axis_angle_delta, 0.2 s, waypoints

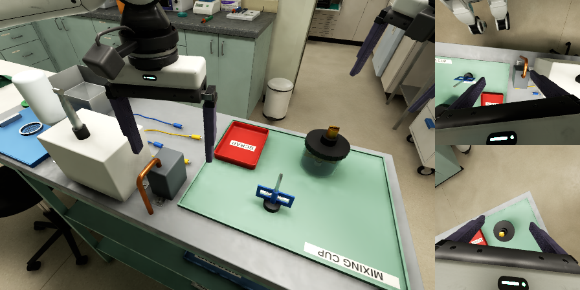R 625 -274 245, 25 -2 -97, -72 -67 -17, 128. L 417 141 189, 0 0 -100, 0 100 0, 128. Camera 152 13 463, 72 12 -68, 16 -99 0

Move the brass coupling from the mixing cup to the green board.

right position: -1.5 3.4 -3.3; rotation: 0.20 0.31 -0.93 21.7; gripper: 8.9
left position: 0.0 0.0 0.0; rotation: -0.20 0.15 0.97 0.1
